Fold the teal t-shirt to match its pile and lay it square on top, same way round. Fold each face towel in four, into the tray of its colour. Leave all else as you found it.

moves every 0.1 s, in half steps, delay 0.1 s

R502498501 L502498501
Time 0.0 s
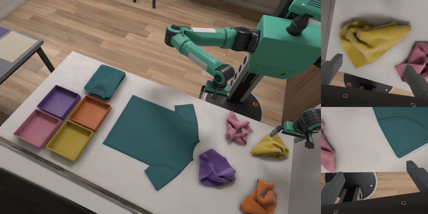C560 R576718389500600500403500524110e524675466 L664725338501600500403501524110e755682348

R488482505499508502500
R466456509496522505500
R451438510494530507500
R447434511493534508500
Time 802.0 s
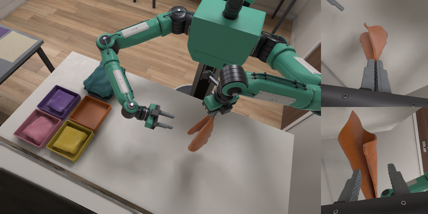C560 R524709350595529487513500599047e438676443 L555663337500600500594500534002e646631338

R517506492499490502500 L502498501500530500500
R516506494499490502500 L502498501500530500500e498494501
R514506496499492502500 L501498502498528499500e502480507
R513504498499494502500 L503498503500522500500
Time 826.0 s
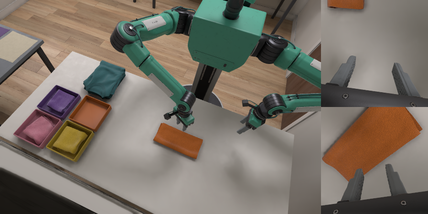C560 R538733355503600492438508578039e470634406 L611719349474596494549518585069e717662365

R536506471508470509500 L537482482503496488506
R538506472508468509500 L537482482503498488500
R538506472510468509503 L537482482502498488504
R536506471510468507500 L537484482502498488500
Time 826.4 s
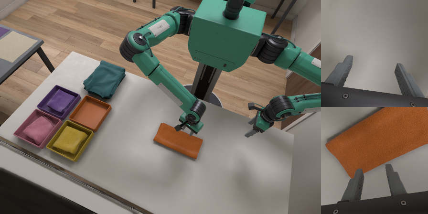C560 R546734348498600499422499562042e481639398 L619716344482598496548512587079e719661367

R533504474508472507500e555516468 L534484483501498490500e505490504
R521502485505482506500 L520488489502498494500
R507500496
hold
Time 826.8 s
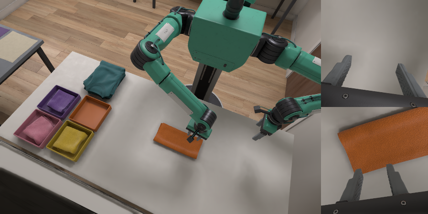C560 R552735343493600504413492548042e489640394 L625713341488599497548509587079e720660369

L499498504
hold
hold
L497498503
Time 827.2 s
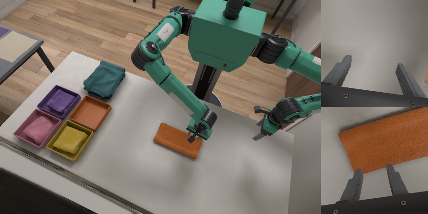C560 R551735343493600503413493548042e489640394 L625713341488599497548509587079e720660369

R495498503
hold
hold
hold
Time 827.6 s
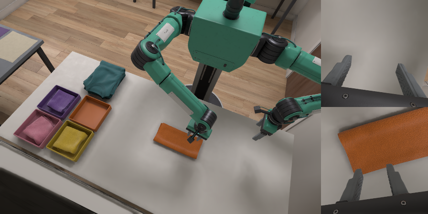C560 R551735343493600503413493548042e488640394 L624713341488599497548509587079e720660369

R512512495501496502500
R525526487503494505500
R530534484502494507500
R530534482502494507500
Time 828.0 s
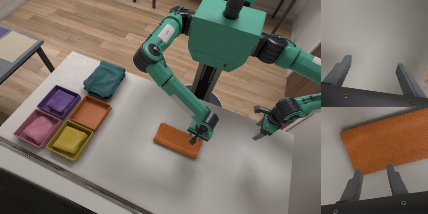C560 R554739341491599505412490546042e495644390 L624713341488599497548509587079e720660369

R530534484502492507500
R527532485502492507500
R517530492
R504526499
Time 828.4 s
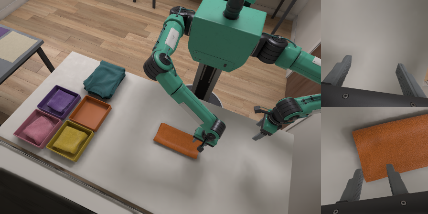C560 R560747337486599506410484541042e504651386 L624713341488599497548509587079e720660369

R497524503500500500500
R498522501
R499522502
R499522502
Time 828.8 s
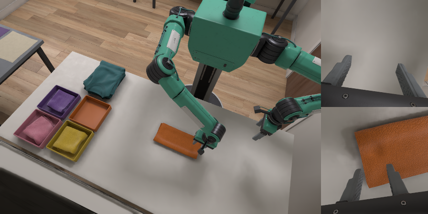C560 R560752337486599506410484541042e504654386 L624713341488599497548509587079e720660369

R499514502
hold
hold
hold
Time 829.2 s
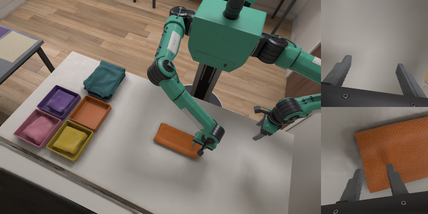C560 R560755337485599506410484541042e505656386 L624713341488599497548509587079e720660369

R499504504
R499512504
R499516502
R499514502
R499514502
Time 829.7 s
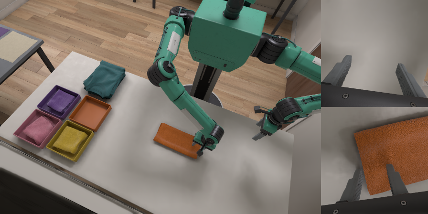C560 R560757337486599506410484541042e505658385 L624713341488599497548509587079e720660369

R499512502
R499508502
hold
hold
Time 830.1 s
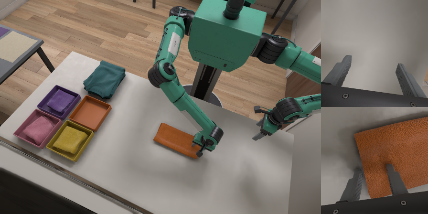C560 R561760337486599506410484541042e506659385 L624713341488599497548509587079e720660369

R494500505
R492498506500500500494
R490498505
R490498505500500500495
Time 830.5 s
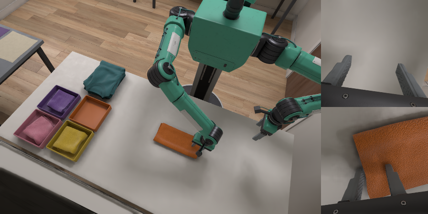C560 R559760337486599506410484541034e504659386 L624713341488599497548509587079e720660369

R492498506500500500495
R492496506500500500495
R490496505500500500495
R490498505500500500495
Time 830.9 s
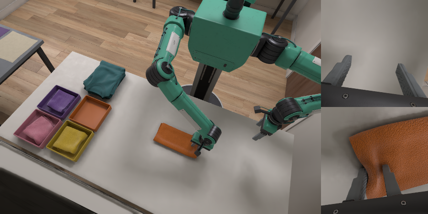C560 R558759338486599506410484541027e503658386 L624713341488599497548509587079e720660369

R490498505500500500495
R492496506500500500495
R494498505500500500495
R499498504500500500495
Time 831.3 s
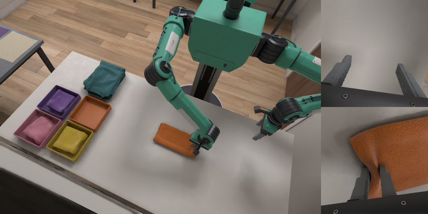C560 R556759339486599506410484541017e502658386 L624713341488599497548509587079e720660369

R499498502500500500495
R499498502500500500495
hold
R499500504498500499497
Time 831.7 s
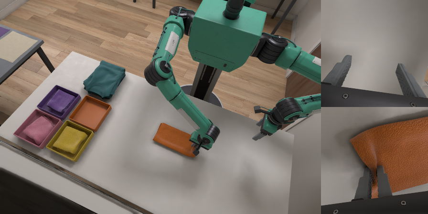C560 R557759339486599507410484541008e502658386 L624713341488599497548509587079e720660369

hold
R499502502500500500497
hold
hold
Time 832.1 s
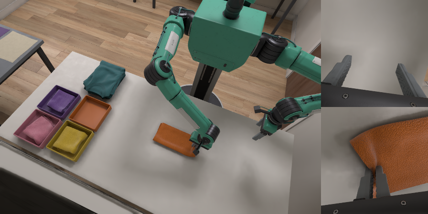C560 R556758338485599506410484541006e502657386 L624713341488599497548509587079e720660369

hold
hold
R504502501500500500508
R508500500e511502497
R508500500e514502496
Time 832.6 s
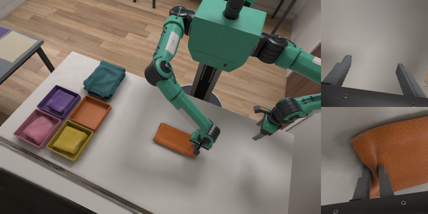C560 R557759338485599507410484540014e503658386 L624713341488599497548509587079e720660369

R509498498498500499508e511502497
R509498498e511504497
R509498498498500499509
R509500498499500498500
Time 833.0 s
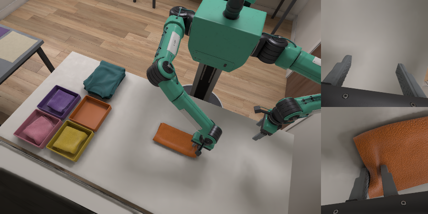C560 R559759338485599506410484541031e505657386 L624713341488599497548509587079e720660369

R509500498499500496509
R509498497499500496500
R509498498497500495510
R506500500
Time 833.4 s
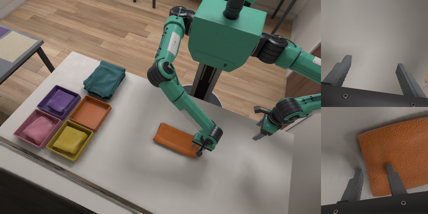C560 R562759337489599505410488541050e505658385 L624713341488599497548509587079e720660369

hold
R499498502
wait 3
R499488502500500500496
R497480503
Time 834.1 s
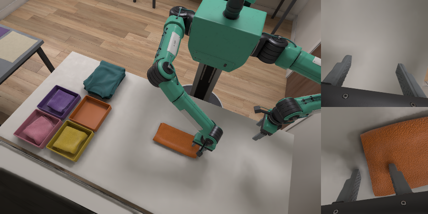C560 R562759336489599505410488541050e505658385 L624713341488599497548509587079e720660369

R492482506497500495495
R487488509496500493496
R483492509497500491500
R483494509495500490500
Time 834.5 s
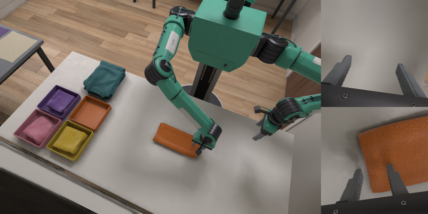C560 R560756337492600503409492541042e499656387 L624713341488599497548509587079e720660369

R483494509495500490500
R485494508497500491500
R490494505498500493500
R495496503499500498497
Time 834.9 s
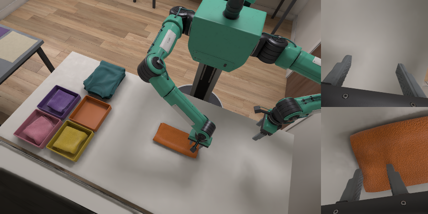C560 R557755339499600500409499541042e492655390 L624713341488599497548509587079e720660369

hold
hold
hold
hold
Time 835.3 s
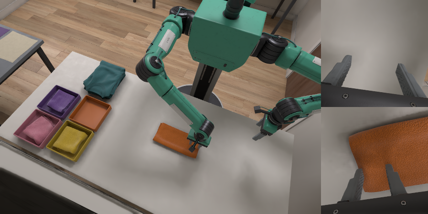C560 R557755339499600500409500541039e492655390 L624713341488599497548509587079e720660369

R499504504
R499510504
R499512502
R499512502
R499512502
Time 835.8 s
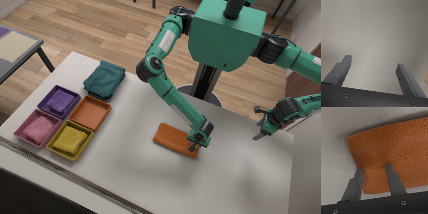C560 R557757339499600500409500541039e493657389 L624713341488599497548509587079e720660369

R499512504
hold
hold
R499500502
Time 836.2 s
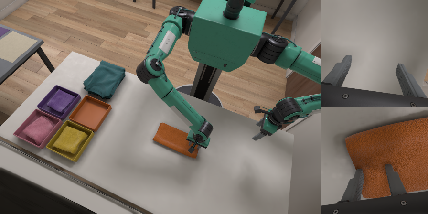C560 R557759339499600500409499541039e493658389 L624713341488599497548509587079e720660369

hold
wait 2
R499502502501500502500
R497502503503500505500
R494502505503500505495
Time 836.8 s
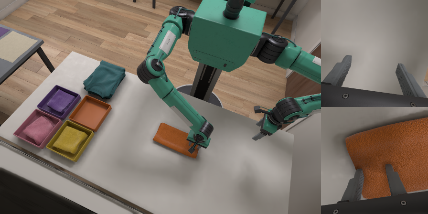C560 R556759339497600501409497541039e494658389 L624713341488599497548509587079e720660369

R493500504
R493500504500500500495
R492500506
R492500506500500500495
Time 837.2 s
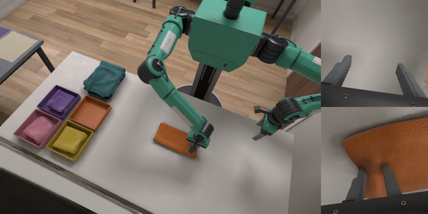C560 R555759339496600501409496541030e494657389 L624713341488599497548509587079e720660369

R493500504
R493502504500500500495
R493502504
R493502504498500499495
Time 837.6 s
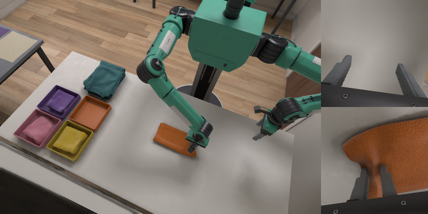C560 R554759340496600501409496541020e493657389 L624713341488599497548509587079e720660369

R493502504
R494500505500500500495
hold
R499500504500500500496
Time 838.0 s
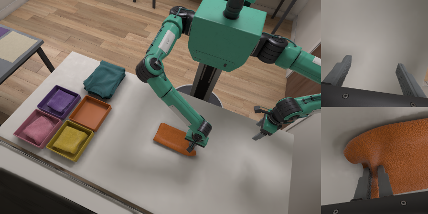C560 R554759340496600501409496541010e492657390 L624713341488599497548509587079e720660369

hold
hold
hold
R499486504503500505500
R499472504505500510500
